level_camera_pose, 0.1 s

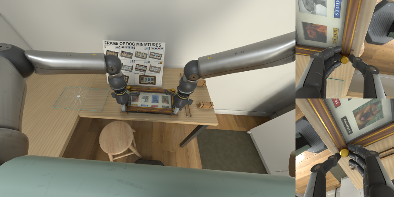R 174 591 336, 0 100 1, 44 -1 90, 19, tips 0 -19 145, 23 17 147, 0 18 147, -23 17 147. L -136 590 361, 0 100 3, 1 3 -100, 19, tips 0 19 145, 23 -17 147, 0 -17 147, -23 -17 147. Base. Head 4 54. Camera 646, 0 82 58, 100 0 0
R544648334500600501544499590019t500500500i500500500m500500500r500500500 L466647340500600503501503400019t500500500i500500500m500500500r500500500 B500500500 E500500

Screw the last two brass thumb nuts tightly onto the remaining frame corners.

R543648334500600501550499587003t500508496i500497498m500495497r500497498 L466647340501600503496503400002t500496498i500501499m500503498r500502498 E499500
